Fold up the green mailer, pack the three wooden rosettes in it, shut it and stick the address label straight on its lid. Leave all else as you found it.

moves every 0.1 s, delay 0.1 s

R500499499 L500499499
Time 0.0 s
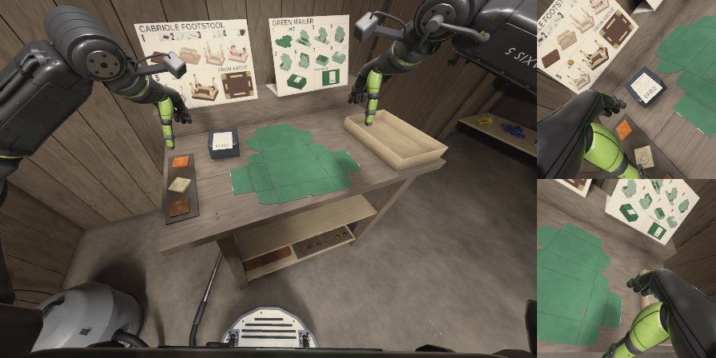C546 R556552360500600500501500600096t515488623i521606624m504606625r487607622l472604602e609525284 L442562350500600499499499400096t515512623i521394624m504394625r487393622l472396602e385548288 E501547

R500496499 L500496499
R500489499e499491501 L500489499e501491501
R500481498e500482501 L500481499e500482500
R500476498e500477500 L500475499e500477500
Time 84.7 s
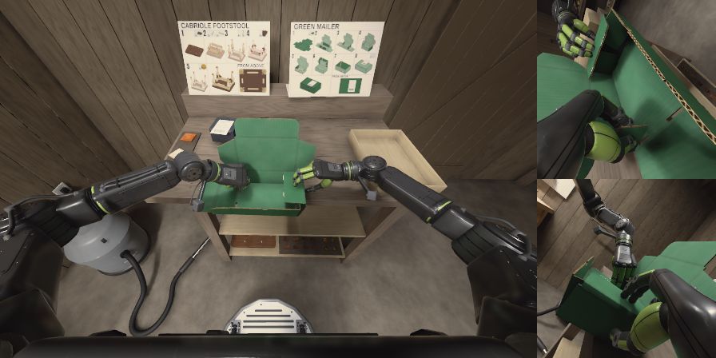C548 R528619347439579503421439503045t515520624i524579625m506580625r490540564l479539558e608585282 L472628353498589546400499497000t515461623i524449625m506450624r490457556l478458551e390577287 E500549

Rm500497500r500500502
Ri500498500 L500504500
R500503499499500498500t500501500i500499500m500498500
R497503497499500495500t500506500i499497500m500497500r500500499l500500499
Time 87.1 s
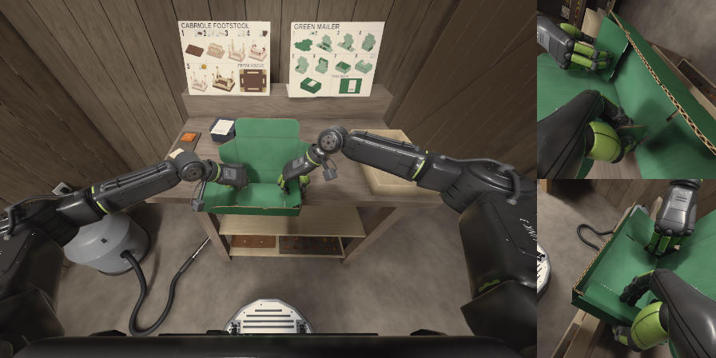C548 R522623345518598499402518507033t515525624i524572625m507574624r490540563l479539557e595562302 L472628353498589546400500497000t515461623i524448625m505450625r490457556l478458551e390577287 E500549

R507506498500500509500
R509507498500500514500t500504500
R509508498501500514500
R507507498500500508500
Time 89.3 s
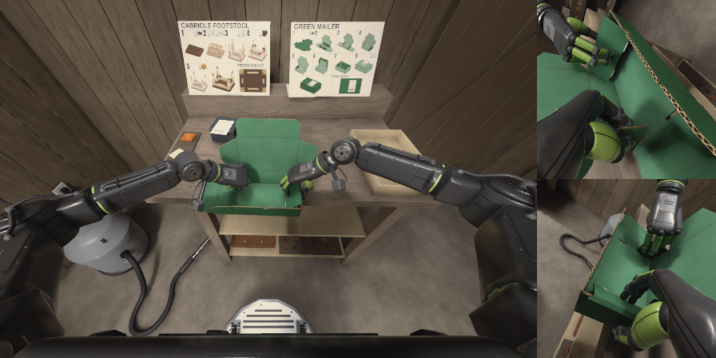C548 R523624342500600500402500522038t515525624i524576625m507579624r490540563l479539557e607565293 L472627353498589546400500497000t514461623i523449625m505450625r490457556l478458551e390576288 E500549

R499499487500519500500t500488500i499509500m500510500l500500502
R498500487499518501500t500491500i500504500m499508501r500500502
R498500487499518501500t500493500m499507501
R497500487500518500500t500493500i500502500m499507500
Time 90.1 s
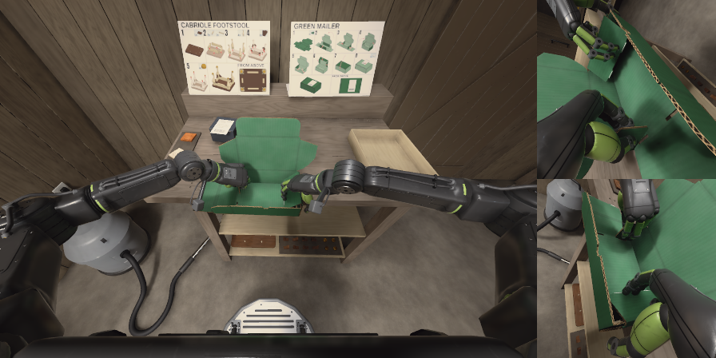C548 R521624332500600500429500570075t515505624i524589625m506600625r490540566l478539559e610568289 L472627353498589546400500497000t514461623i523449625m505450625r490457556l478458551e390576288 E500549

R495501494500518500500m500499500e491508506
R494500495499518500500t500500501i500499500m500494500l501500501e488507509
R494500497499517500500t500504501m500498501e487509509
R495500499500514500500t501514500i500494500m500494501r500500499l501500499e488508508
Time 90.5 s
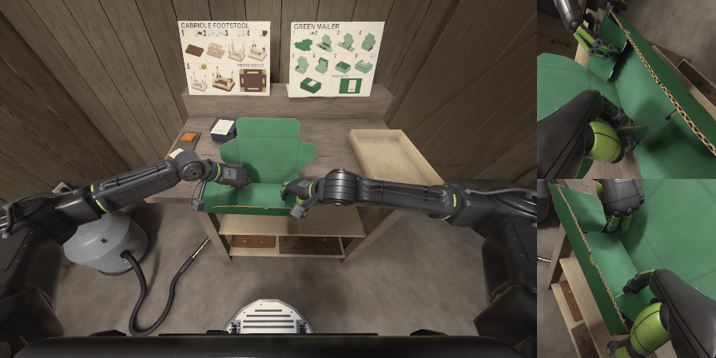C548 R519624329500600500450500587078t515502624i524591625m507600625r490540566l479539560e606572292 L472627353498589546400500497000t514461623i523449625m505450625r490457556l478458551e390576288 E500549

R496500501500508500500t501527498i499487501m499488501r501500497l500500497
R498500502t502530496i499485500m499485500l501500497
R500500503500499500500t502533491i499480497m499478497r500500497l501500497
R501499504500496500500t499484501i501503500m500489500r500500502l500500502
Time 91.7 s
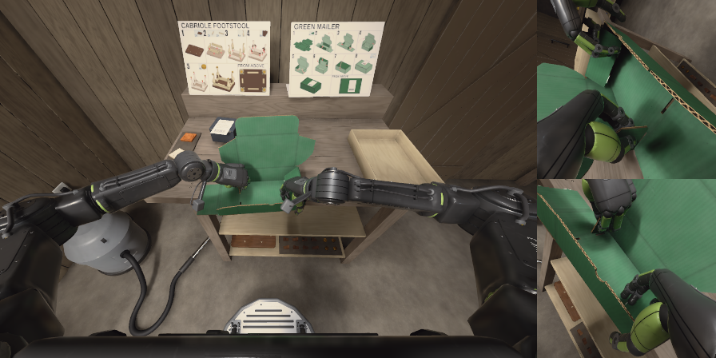C548 R518624332500600500456500590049t515514624i524579626m507577625r490540566l478539560e604572293 L472628353498589546400500497000t514461623i523449625m505450625r490457556l478458551e390576288 E500549

R502500499500508500500t500501500i500499500m499501501r500500501l501500500
R503500499500507500500i500501500
Rm500503500r500500502
hold
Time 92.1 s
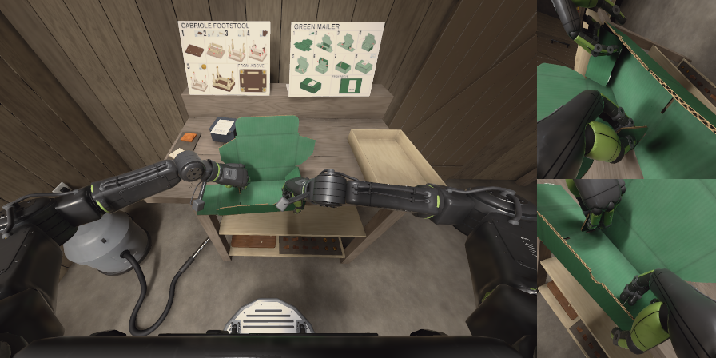C548 R519624332500600500466500594045t515517624i524577626m506578626r490540566l479539559e603574293 L472628353499589546400500497000t514461623i523449625m505450625r490457556l478458551e390576288 E500549

hold
hold
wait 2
R502500499
hold
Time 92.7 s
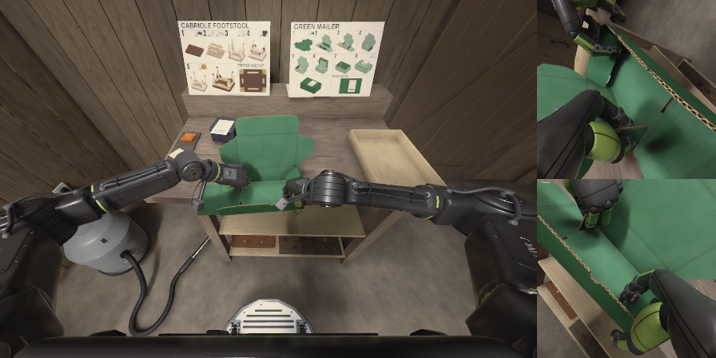C548 R519624332500600500466500594047t515516624i524577626m507579625r490540566l479539559e603574293 L472628353499589546400500497000t514461623i523449625m505450625r490457556l478458551e390576288 E500549

Rm499500500
hold
Rm499499500
Lt505465481m500512494
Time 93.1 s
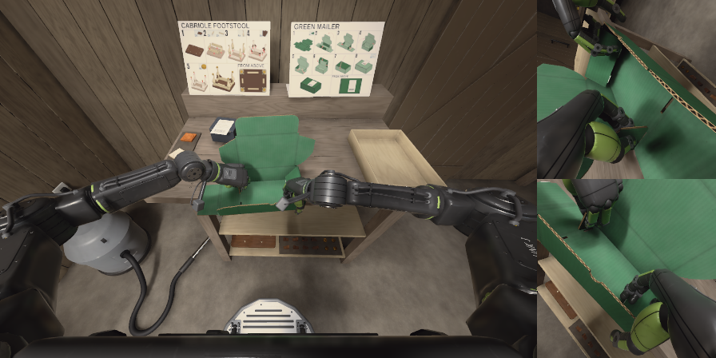C548 R519625332500600500466500594047t515516624i524577626m506579625r490540566l479539559e603574293 L472628353499589546400500497000t514461623i523449625m505450625r490457556l478458551e390576288 E500549

L499507500t504469484i494522487m500510495
L499511500t503472487i495521489m501508496
Rm500498500 L499513500t503474489i495519490m503507497
L499513500t502477490m500507497
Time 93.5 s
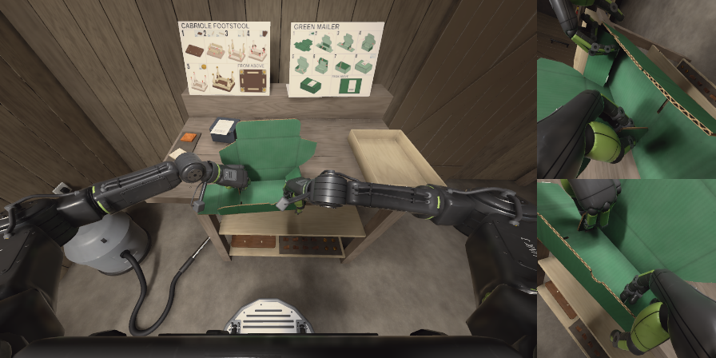C548 R519624332500600500466500594047t515516624i524577626m506579625r490540566l479539559e603574293 L473629353499589546400500497000t513461624i523449625m506449625r490457556l478458551e390577288 E500549

L498516500i496517491m500506497
L498517500t505476490i497510496m499510494
Rm500498500 L498516500i498509496
Lt506476490
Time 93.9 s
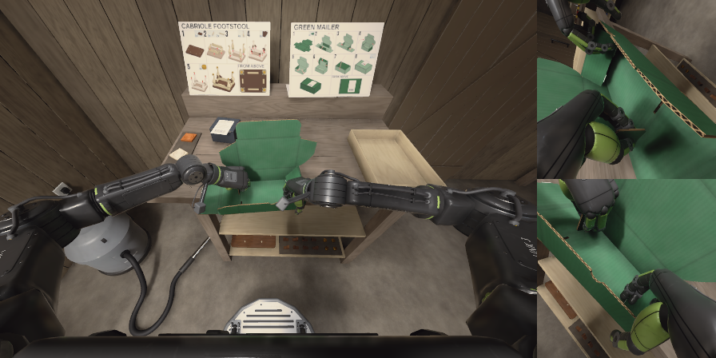C548 R519624333500600500466500594047t515516624i524577626m506578625r490540566l479539559e603574294 L472631354499589546400500497000t511463624i522451625m508450624r490457556l478458551e390578288 E500549

Lm497508496
Lt506476491
Rt500501500i500499500 Lt506472488i497510495m498510494
R501500501500496500500t500506499i500497499m500497499r500500499l500500499 L499512500t509460478i495517491m499516490r500500501
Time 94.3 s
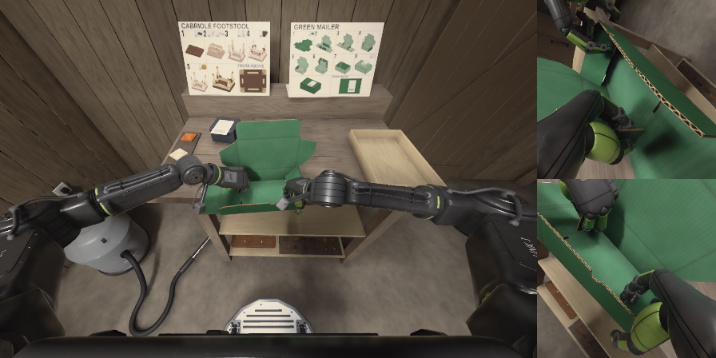C548 R519624333500600500466500594047t515516624i524577626m506578625r490540566l479539559e603574294 L472631354499589546400500497000t511463624i524451624m505451624r490457556l478458551e390578288 E500549

R501500502500492500500t501510499i499495499m500495499r500500497l500500498 Lt510459476m500517489
R502499502500490500500t500499500i500499500m500499500r499500500l500500501
R502499502500489500500t500498500l500500501 Lt510459476i496518490
R503500503500488500500i500501501m500499501r500500502 L498511500
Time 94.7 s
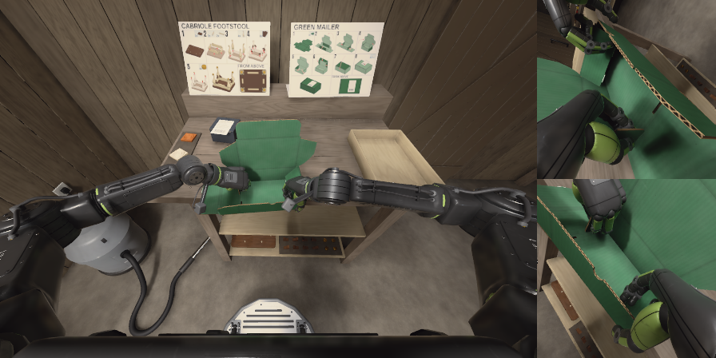C548 R520624333500600500453500588041t515520624i524575625m507575625r490540566l479539559e606572292 L473631354499589546400500497000t511462623i522451624m505451623r490457556l478458551e391578288 E500549

R503500504500486500500t500499500m499500500
R503500504500486500500t500507499i500496499m499497499r500501499l500500499e506489498
R503500504500487500500t501517497i499491498m499493498r500500497l500500498
R502499504500488500500t502526493i499487497m500488496r500500497l501500497
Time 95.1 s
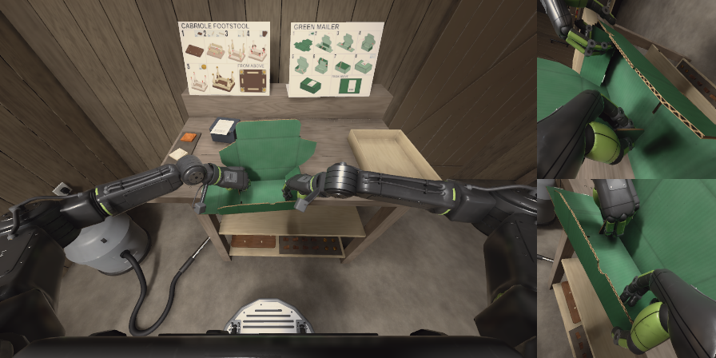C548 R521624335500600500435500576031t515526623i523571625m506573624r490540565l479539559e608568291 L472631354499589546400500497000t511462623i522451624m505451623r490457556l478458551e390578288 E500549

R502499504500489500500t502525492i499488497m500487496r500500497l501501497
R501499504500492500500t501517494r500500497
R501500503500495500500t500508498i500494499m500494499r500500497l501500498
R501500502500500500500t499501501i500498501m500499502r500500497l500500498
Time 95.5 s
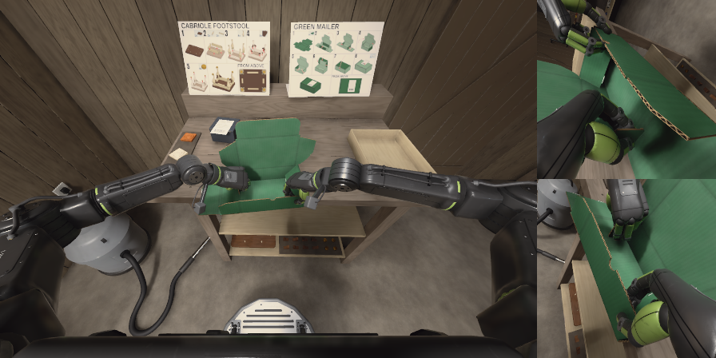C548 R521624336500600500426500567007t518540620i523563623m506562621r490540561l479540555e609566291 L472631354499589546400500497000t511462623i522451624m505451623r490457556l478458551e390578288 E500549

R501500502499506500500t499498501i500500501m500502502
R502501501499510500500t499500500i500500499m500501500r500500501l500500501
R503501501500512500500t500503499i500498499m500499499
R504501501500513500500t500502499i500499499
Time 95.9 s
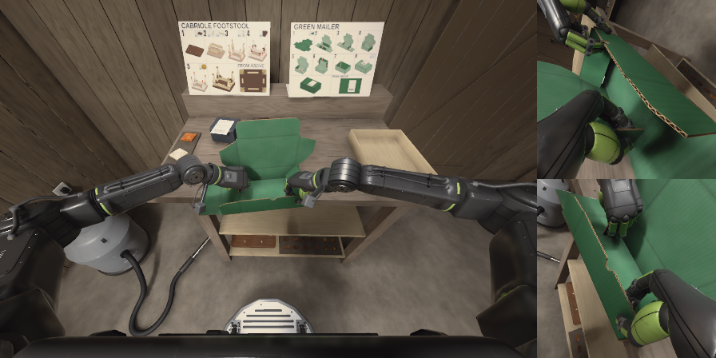C548 R522624336500600500435500576009t518539621i523562623m507564623r490540561l479540555e609567291 L472631354499589546400500497000t511462623i522451624m505451623r490457556l478458551e391578288 E500549

R503500501500513500500t500502499
R503500501500513500500
R503500501500512500500i500499500m499497498
Rt499502499i500498500
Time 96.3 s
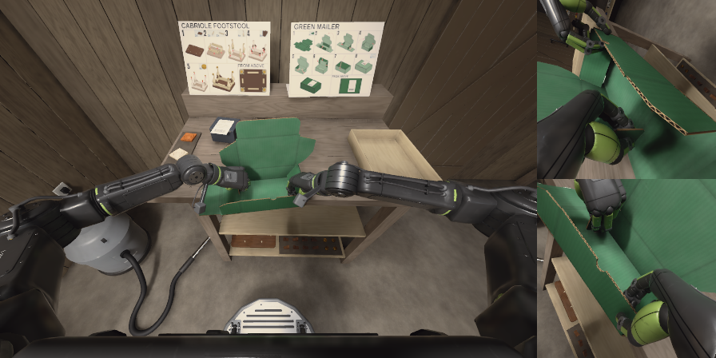C548 R523624337499600500451499587007t518541620i523562623m507563622r490540561l479540555e608570291 L472631354499589546400500497000t511462623i522451624m505451623r490457556l478458551e391578288 E500549

R501500501500502499500m499497498
Rm500497499
Ri500499500m500497499
hold
Rt499502499m500497499
R500500500500501500500t497490504i501507502m500505503r500500505l500499504
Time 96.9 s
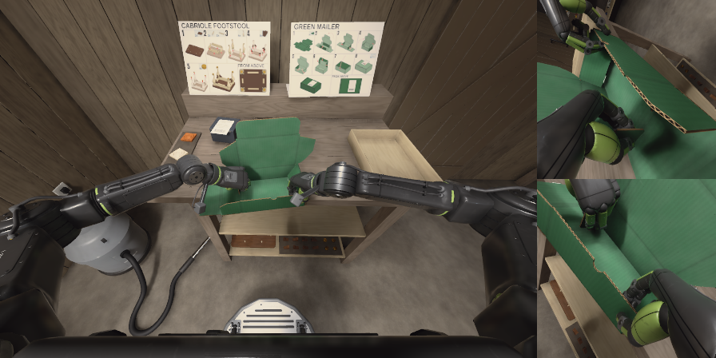C548 R523624337500600500452500588005t518541620i523560623m506561621r490540561l479540555e608570291 L472631354499589546400500497000t511462623i522451624m505451623r490457556l478458551e391578288 E500549

R499500504499507500500t496485505i501507503m500504505r500500502l500500502
R499500507499513500500t496482504i501507502m500508505r500500502l500500502
R500500507500510500500t498489501m500506503r500500502l500500502
R502500505t500497500i500502500m500506502r500500502l500500502
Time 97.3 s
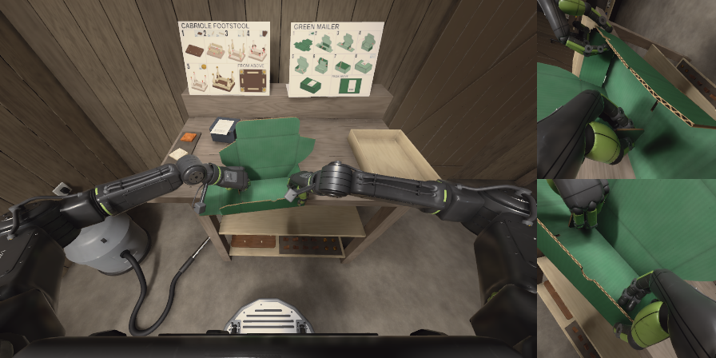C548 R523624339500600500464500593029t514523625i524568626m507568626r490540565l479539559e605571293 L472631354499589546400500497000t511462623i522451624m505451623r490457556l478458551e391578288 E500549

R504500504500500500500t501501500
R505500503500498500500t501502500m499503500
R505501502500496500500
R504501501500494500500t501497500i500504500m499504499r499501500
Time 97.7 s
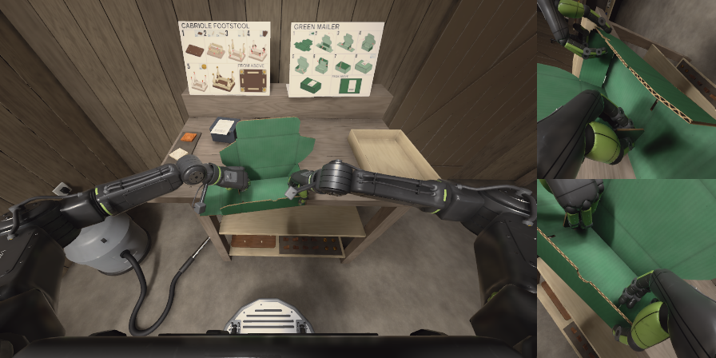C548 R524624340500600500461500592031t515524624i524569626m506572626r490540566l478539560e606571292 L472631354499589546400500497000t511462623i522451624m505451623r490457556l478458551e391578288 E500549

R506501499500490500500t500497500e507492495
R507501498500486500500t500495500i500505500m499506499
R508501498499483500500
R508501499499482500500t500495500i500504500m499505500
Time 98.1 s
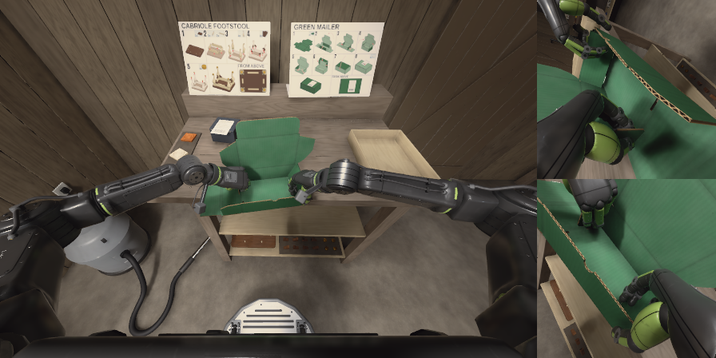C548 R526624339500600500444500583041t515520624i524574626m506577625r489541566l478539560e610568290 L472631354499589546400500497000t511462623i522451624m505451623r490457556l478458551e391578288 E500549

R508501500500482500500t500497500m500503500r501500500
R508501502500482500500m500501500
R507501504499482500500m500499500
R506501506499482500500t500502500i500499500m500501500
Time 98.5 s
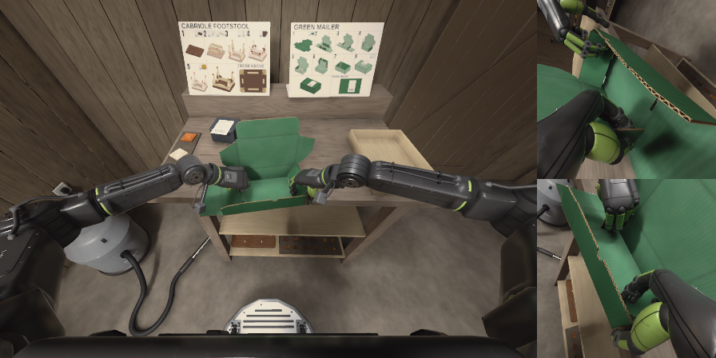C548 R528624339501600500423500564047t515517624i524577626m506580625r490540566l478539560e612564288 L472631354499589546400500497000t511462623i522451624m505451623r490457556l478458551e391578288 E500549

R505502508500482500500t501509499i500495499m500497499r500500499l501500499
R503502510500482500500m500496499r500500498l501500498
R502501512499482500500l500500498
R501501514499481500500r500500499l500500498
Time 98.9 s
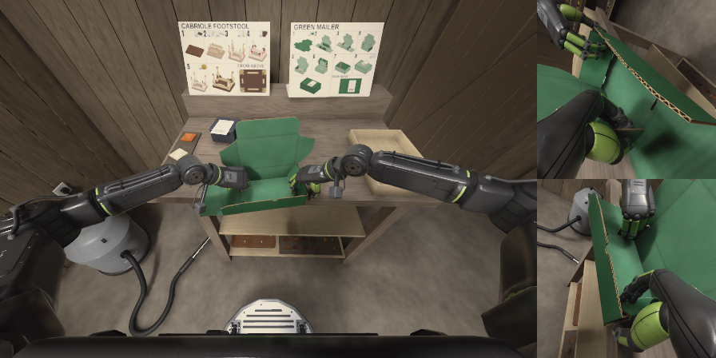C548 R529624343501600500409501541035t516525624i524572625m507579625r490540564l479539558e610564290 L472631354499589546400500497000t511462623i522451624m505451623r490457556l478458551e391578288 E500549

R500501514500481500500
R499501514500482500500e486501513
R498500514500482500500
R498500514500482500500t500502500i500498500m500496500
